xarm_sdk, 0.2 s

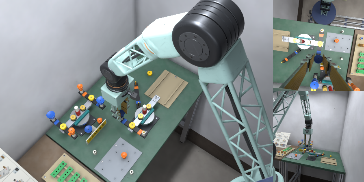R 688 -16 172, -1 0 -100, 0 100 0, 38. Base. Camera 240 432 1312, 34 -43 -84, -80 -60 -1
arm.set_servo_cartesian([688.0, -16.2, 171.6, 179.8, -0.3, -179.8])
arm.set_gripper_position(181)
base.move(0.0, 0.0, 0.0)

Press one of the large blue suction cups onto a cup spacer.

arm.set_servo_cartesian([688.2, -16.1, 171.5, 179.8, -0.3, -179.8])
arm.set_gripper_position(135)
base.move(0.1, 0.1, 0.0)
